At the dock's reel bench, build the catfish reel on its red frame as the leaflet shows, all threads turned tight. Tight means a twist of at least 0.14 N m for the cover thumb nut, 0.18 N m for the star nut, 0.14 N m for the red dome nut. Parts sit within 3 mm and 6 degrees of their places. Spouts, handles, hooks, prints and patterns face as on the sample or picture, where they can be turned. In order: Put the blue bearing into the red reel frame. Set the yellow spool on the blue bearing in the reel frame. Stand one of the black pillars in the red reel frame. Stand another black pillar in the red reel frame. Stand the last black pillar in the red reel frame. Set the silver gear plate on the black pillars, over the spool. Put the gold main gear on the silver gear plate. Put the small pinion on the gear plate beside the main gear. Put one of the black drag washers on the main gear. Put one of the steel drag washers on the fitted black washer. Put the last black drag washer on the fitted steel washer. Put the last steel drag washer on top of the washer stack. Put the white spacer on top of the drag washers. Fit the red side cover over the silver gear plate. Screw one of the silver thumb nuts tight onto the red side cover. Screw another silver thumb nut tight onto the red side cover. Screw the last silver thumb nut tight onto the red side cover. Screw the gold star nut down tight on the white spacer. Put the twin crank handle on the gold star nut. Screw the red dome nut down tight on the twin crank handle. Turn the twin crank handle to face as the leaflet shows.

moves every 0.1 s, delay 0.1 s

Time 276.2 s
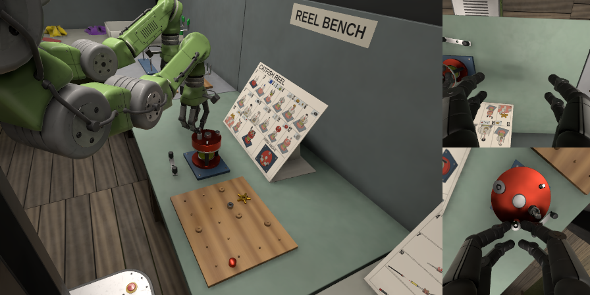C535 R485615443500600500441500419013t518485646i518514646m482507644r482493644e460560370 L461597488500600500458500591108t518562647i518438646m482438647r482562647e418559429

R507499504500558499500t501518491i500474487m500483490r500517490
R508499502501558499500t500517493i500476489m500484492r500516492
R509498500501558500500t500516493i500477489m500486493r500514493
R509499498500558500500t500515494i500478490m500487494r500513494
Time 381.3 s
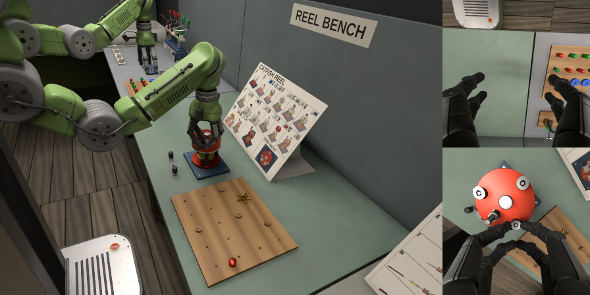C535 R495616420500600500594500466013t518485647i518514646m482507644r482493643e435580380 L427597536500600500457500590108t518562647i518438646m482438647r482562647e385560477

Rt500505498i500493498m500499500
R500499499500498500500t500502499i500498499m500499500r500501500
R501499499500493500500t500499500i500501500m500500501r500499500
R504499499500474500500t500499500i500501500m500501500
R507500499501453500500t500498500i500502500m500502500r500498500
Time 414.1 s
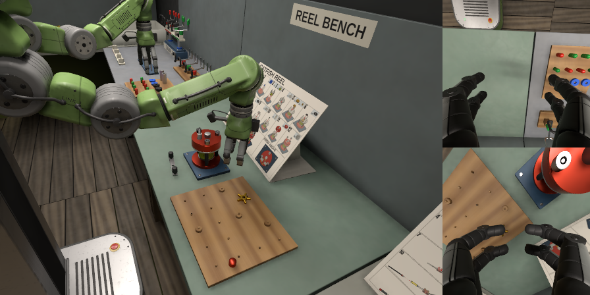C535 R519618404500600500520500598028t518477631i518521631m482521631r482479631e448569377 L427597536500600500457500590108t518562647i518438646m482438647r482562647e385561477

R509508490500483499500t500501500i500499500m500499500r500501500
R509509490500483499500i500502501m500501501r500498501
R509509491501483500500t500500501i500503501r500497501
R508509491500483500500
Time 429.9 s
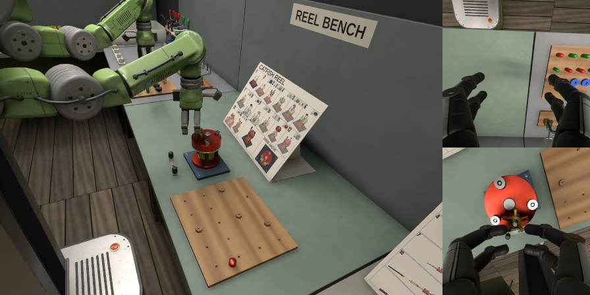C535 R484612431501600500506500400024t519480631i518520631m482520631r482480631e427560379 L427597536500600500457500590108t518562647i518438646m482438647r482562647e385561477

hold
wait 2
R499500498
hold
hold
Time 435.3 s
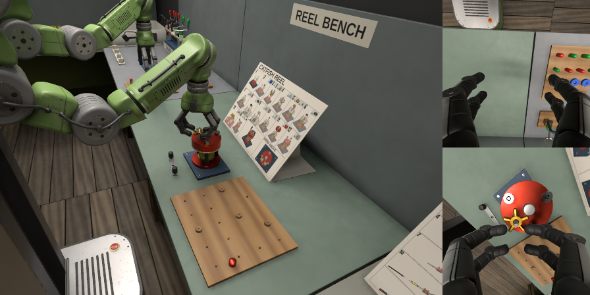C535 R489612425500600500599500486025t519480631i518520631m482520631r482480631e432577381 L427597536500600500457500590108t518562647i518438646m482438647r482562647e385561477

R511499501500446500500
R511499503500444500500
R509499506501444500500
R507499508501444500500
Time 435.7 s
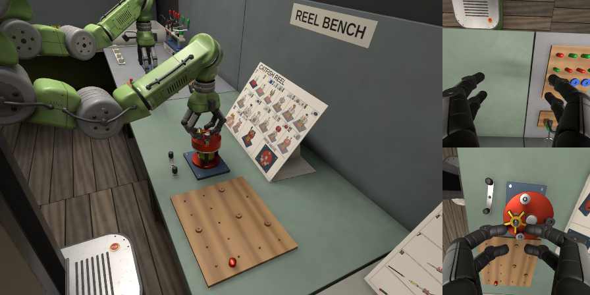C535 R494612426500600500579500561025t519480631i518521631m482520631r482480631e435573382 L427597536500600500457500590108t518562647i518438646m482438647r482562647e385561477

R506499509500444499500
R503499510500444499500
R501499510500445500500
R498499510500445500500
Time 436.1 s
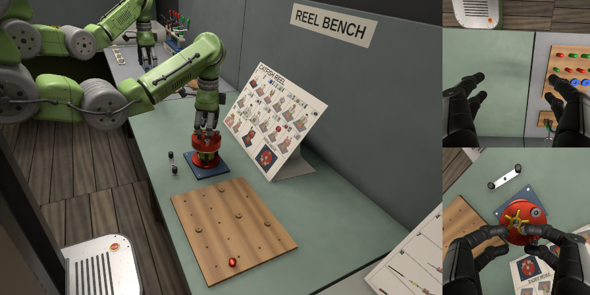C535 R496612431500600500508500600025t519480631i518521631m482520631r482480631e437569385 L427597536500600500457500590108t518562647i518438646m482438647r482562647e385561477

R496500510501444500500
R494500510501444500500
R492499508500444500500
R490499506500444499500
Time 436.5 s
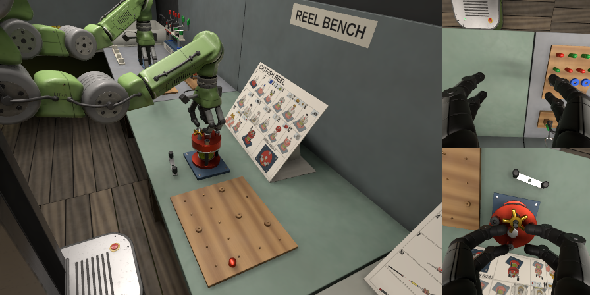C535 R495612436500600500431500573025t519480631i518521631m482520631r482480631e437566386 L427597536500600500457500590108t518562647i518438646m482438647r482562647e385561477

R488499504501445500500
R487500501500445500500
R487500499500444500500
R488499497500444500500
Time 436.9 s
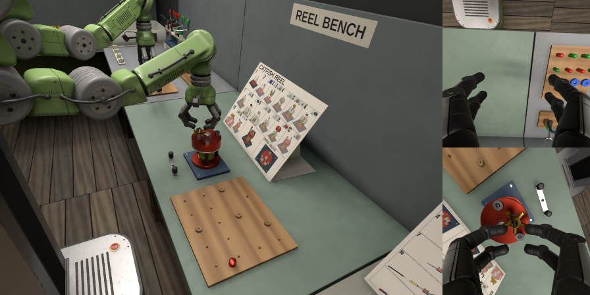C535 R490612437500600500400500498025t519480631i518521631m482520631r482480631e434563386 L427597536500600500457500590108t518562647i518438646m482438647r482562647e385561477

R489499495500444500500
R490499492500444500500
R491500490500445500500
R493500489500444500500
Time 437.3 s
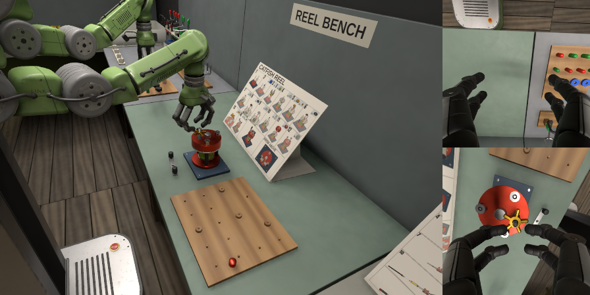C535 R485612435500600500434500425025t519480631i518521631m482520631r482480631e430560383 L427597536500600500457500590108t518562647i518438646m482438647r482562647e385561477

R495499488500444500500e494501493
R498499488500448500500e496504494
R499500492500467500500e499503497
Re500500499
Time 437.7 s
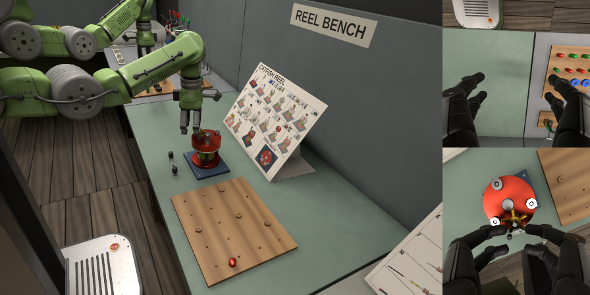C535 R484612431501600500505500400025t519480631i518521631m482520631r482480631e427560379 L427597536500600500457500590108t518562647i518438646m482438647r482562647e385561477

hold
R499499499500500500500
hold
hold
R500503497500494500500
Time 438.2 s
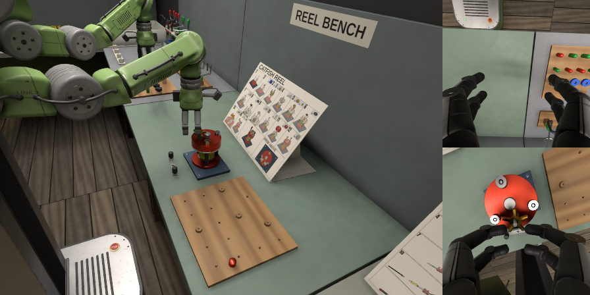C535 R484612431500600500510500400025t519480631i518521631m482520631r482480631e427560379 L427597536500600500457500590108t518562647i518438646m482438647r482562647e385561477

R500507496500489500500
R500508497500492500500
R500507499500498500500
R500504500501503500500
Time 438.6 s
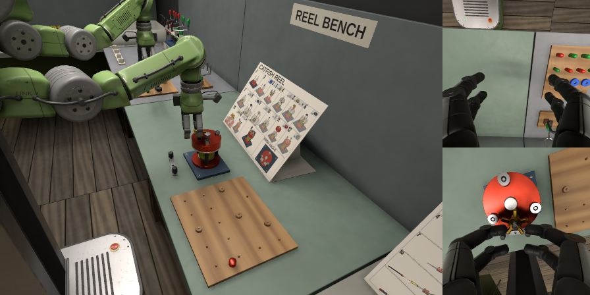C535 R484615430500600500520500402025t519480631i518521631m482520631r482480631e427561379 L427597536500600500457500590108t518562647i518438646m482438647r482562647e385561477

R499501501501509500500
R499499505500528500500
R500499509500547500500
R502499510500555500500
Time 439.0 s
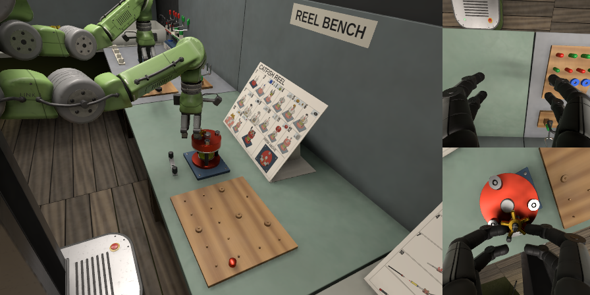C535 R484615432500600500491500400025t519480631i518521631m482520631r482480631e427562379 L427597536500600500457500590108t518562647i518438646m482438647r482562647e385561477

R505499510500557500500
R508499509500558500500
R509500507500558500500t500500499
R510499504500557500500
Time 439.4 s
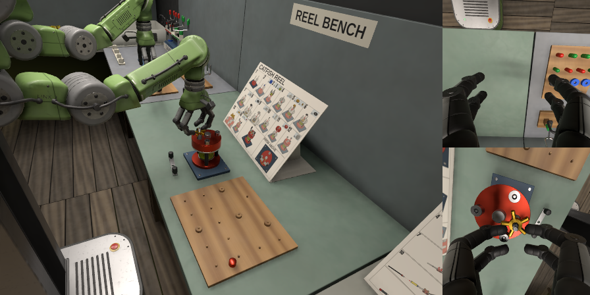C535 R486615436500600500419500441025t519480631i518521631m482520631r482480631e431566383 L427597536500600500457500590108t518562647i518438646m482438647r482562647e385561477

R511499501500558500500i500499499
R512499499500558500500
R512499496500558499500
R511499494501557499500
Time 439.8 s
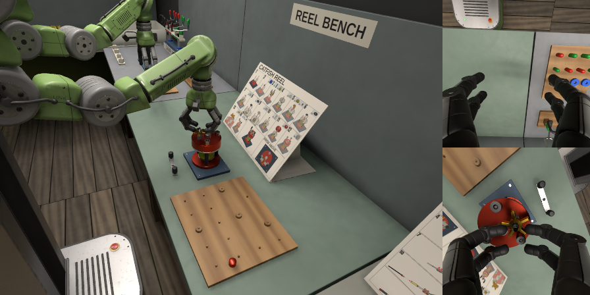C535 R492615438500600500403500523025t519479630i518521631m482520631r482480631e435569387 L427597536500600500457500590108t518562647i518438646m482438647r482562647e385561477

R509499492501557500500
R507499490500557500500
R506500488500558500500
R503500487500558500500
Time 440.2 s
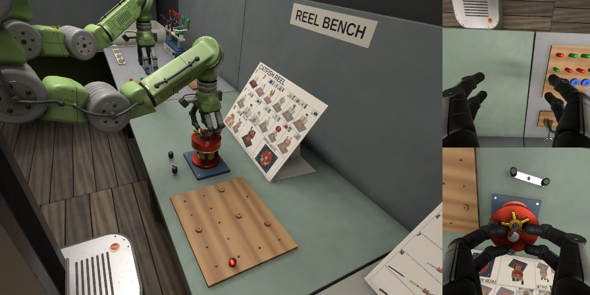C535 R496615434500600500454500589025t519479630i518521630m482520631r482480631e438572387 L427597536500600500457500590108t518562647i518438646m482438647r482562647e385561477

R500499486500558500500
R498499486500557500500t500500501
R496500487500557500500e497506494
R493500489500557500500e495502493
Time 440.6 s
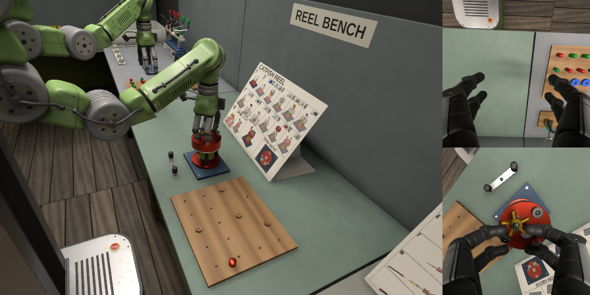C535 R496615429500600500537500593025t519479631i518521630m482520631r482480631e438576384 L427597536500600500457500590108t518562647i518438646m482438647r482562647e385561477

R491499490500558500500
R489499492500558500500
R488500494500557500500i500500501
R488500497500557500500t499501500
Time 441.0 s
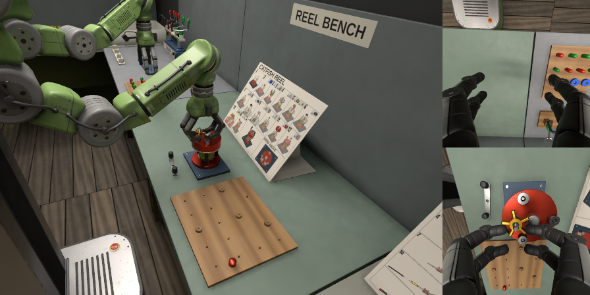C535 R492615425500600500595500532025t519479631i518521630m482520631r482480631e435579382 L427597536500600500457500590108t518562647i518438646m482438647r482562647e385561477

R488500499500554500500
R492500500500534501500i500499500
Re498495498
Rt500500499
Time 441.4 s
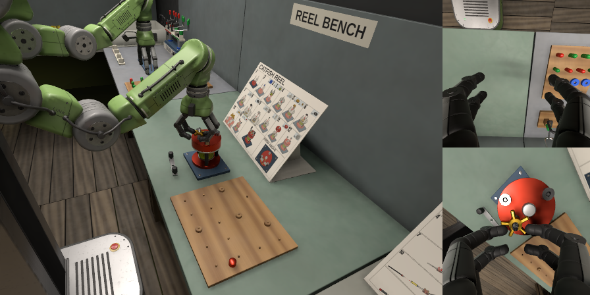C535 R489615425500600500596500471025t518480631i518521631m482520631r482480631e432581381 L427597536500600500457500590108t518562647i518438646m482438647r482562647e385561477

hold
R499499499t501500499i500499499
R499496499501498499500t501500500
R500493499501497499500
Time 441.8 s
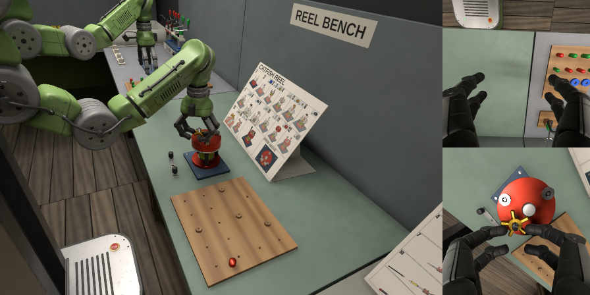C535 R489615425500600500596500472024t518480630i518521631m482520631r482480631e432580381 L427597536500600500457500590108t518562647i518438646m482438647r482562647e385561477

R500491499500497500500
R500492499500497500500
R500495498500496500500
R501498498500491500500
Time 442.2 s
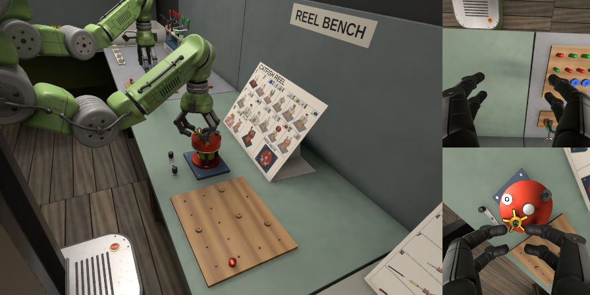C535 R489612425501600500597500477024t519480630i518520630m482520631r482480631e432578381 L427597536500600500457500590108t518562647i518438646m482438647r482562647e385561477

R506499499500473500500
R510500499500455500500
R511500501500446500500
R510499503500444499500
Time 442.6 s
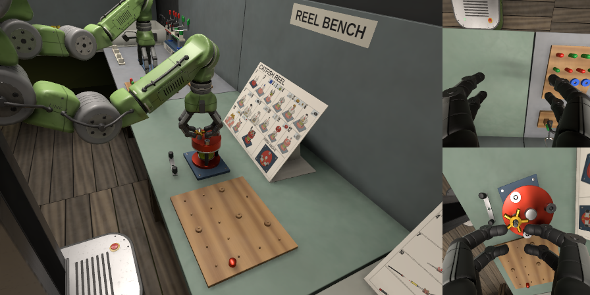C535 R492612425500600500597500524024t519480630i518520630m482520631r482480631e434576381 L427597536500600500457500590108t518562647i518438646m482438647r482562647e385561477

R509498506500444499500
R507499508500444500500
R505499509500445500500
R503499510500445500500
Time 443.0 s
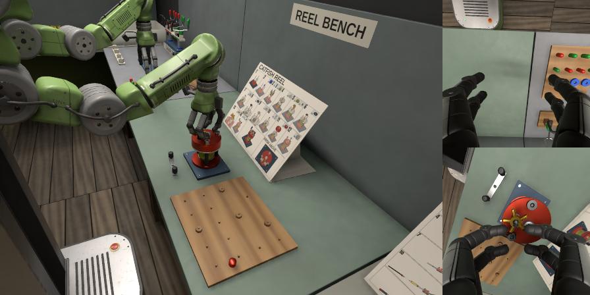C535 R496612428500600500547500588024t519480630i518520630m482520631r482480631e436572383 L427597536500600500457500590108t518562647i518438646m482438647r482562647e385561477

R501500511501444500500
R499500510501444500500
R496499509500445499500
R493499509500444499500
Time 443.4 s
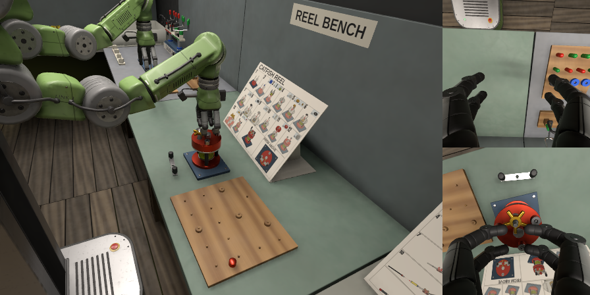C535 R496612433500600500467500594024t519480630i518520630m482520631r482480631e438568386 L427597536500600500457500590108t518562647i518438646m482438647r482562647e385561477

R491499508500444500500
R491499506500445500500
R489500504500445500500
R488500502500444500500
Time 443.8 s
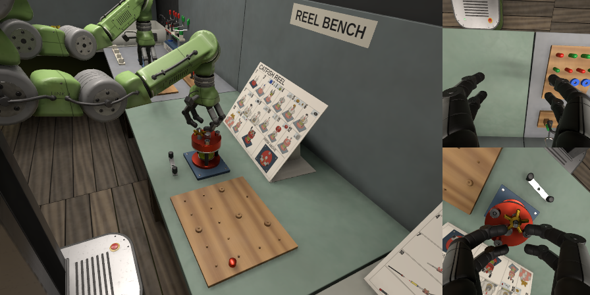C535 R493612437500600500408500539024t519480630i518520630m482520631r482480631e436565387 L427597536500600500457500590108t518562647i518438646m482438647r482562647e385561477

R488499499501444500500
R488499497501444500500
R488499494500444500500
R489499492500444500500
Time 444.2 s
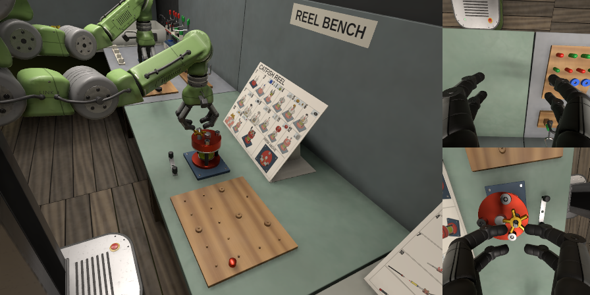C535 R488612437500600500409500458024t519480630i518520630m482520631r482480631e432563385 L427597536500600500457500590108t518562647i518438646m482438647r482562647e385561477

R491499491500444500500
R493500489500445500500
R495500488500445500500e494499493
R498500488500448500500e496502494
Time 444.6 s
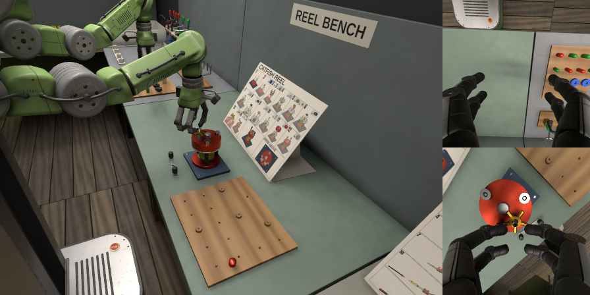C535 R484612433500600500470500405024t519480630i518520630m482520631r482480631e428560381 L427597536500600500457500590108t518562647i518438646m482438647r482562647e385561477

R499500492500467500500
R500499496500488500500
hold
hold
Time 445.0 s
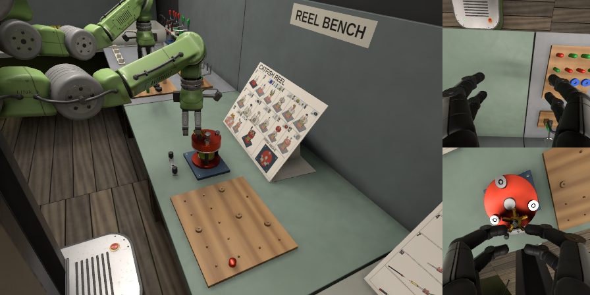C535 R484612430500600500510500400024t519480630i518520630m482520631r482480631e427560379 L427597536500600500457500590108t518562647i518438646m482438647r482562647e385561477

R499503498500494500500
R499506497500489500500
R500508497500492500500
R500507498
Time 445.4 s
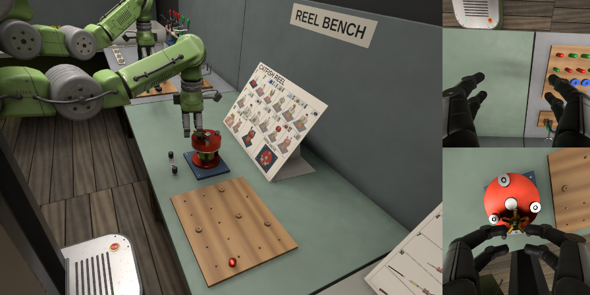C535 R484614430500600500519500402024t519480630i518520630m482520631r482480631e427560379 L427597536500600500457500590108t518562647i518438646m482438647r482562647e385561477

R500504499500502500500
R499501501500509500500
R498500505500528500500
R500499509500547499500
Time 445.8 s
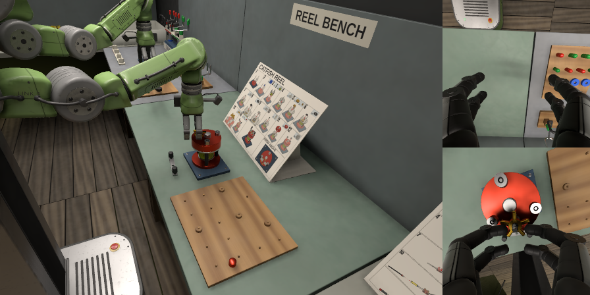C535 R484616431500600500509500400024t519480630i518520630m482520631r482480631e427561379 L427597536500600500457500590108t518562647i518438646m482438647r482562647e385561477

R503499511500556499500
R505499510501557500500
R507499508501557500500t500499500
R509499506500558500500
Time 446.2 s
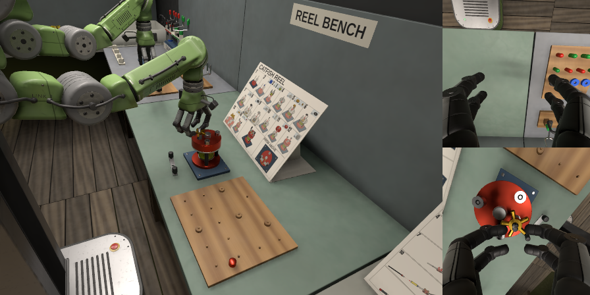C535 R485616435500600500434500425024t519480630i518520630m482520631r482480631e430565382 L427597536500600500457500590108t518562647i518438646m482438647r482562647e385561477

R511499505500558500500
R512499502500557500500
R511500499500557500500
R511500496500557500500
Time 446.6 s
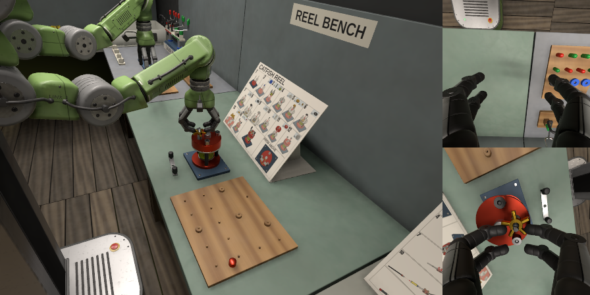C535 R490616438500600500400500501025t519479631i518520630m482520631r482480631e434568386 L427597536500600500457500590108t518562647i518438646m482438647r482562647e385561477

R511499494501558500500
R510499492501558500500
R508499490500557500500t500501500
R506499488500557500500
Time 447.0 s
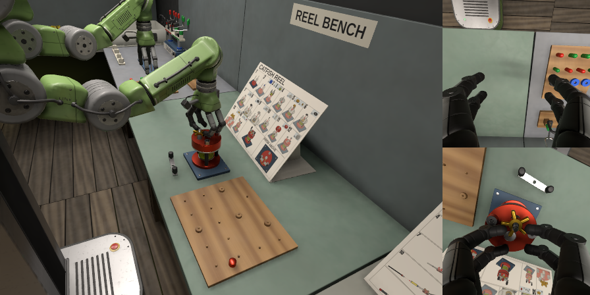C535 R495616435500600500435500576025t519479630i518520630m482520631r482480631e437571387 L427597536500600500457500590108t518562647i518438646m482438647r482562647e385561477

R503499487500558500500
R501500487500554500500
R499500491500534500500
hold
